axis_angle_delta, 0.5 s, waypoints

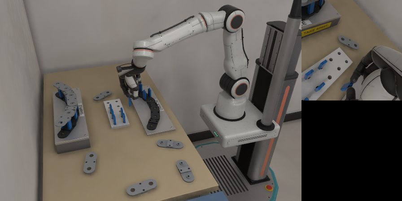R 596 -30 77, -5 15 -99, 29 -94 -15, 4, tips 24 48 155, 25 83 157, 9 64 89, -15 60 80, -31 59 73. Base. Camera 809 1116 828, -22 -81 -55, -96 27 0

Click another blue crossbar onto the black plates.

position: -11.5 -0.4 0.5; rotation: 0.31 0.79 -0.53 3.7; gripper: 0.0; thumb: 0.1 0.8 -0.4; index: 0.1 -0.6 -0.3; middle: 0.0 0.0 0.0; ring: 0.0 0.0 0.0; little: 0.1 -0.1 0.1
base: 0.0 0.0 0.0
